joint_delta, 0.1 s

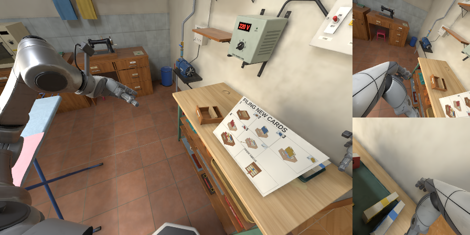R joints 36 101 -70 108 45 -48 95, 518 -666 947, -3 0 -100, 68 -73 -2, 104, tips 6 -32 120, 25 137 115, 7 139 114, -11 140 112. L joints 32 64 6 130 -105 92 -74, 498 221 1190, 21 -75 -62, -80 -50 34, 104, tips 9 10 133, 25 -112 135, 6 -113 135, -11 -113 131. Torso joints 757. Base. Camera 135 11 1461, 71 11 -69, 15 -99 0

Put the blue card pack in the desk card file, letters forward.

R474473504498451479630500t500495497i500501501m500499502r500500500 L500500500500500500500500 B500500500
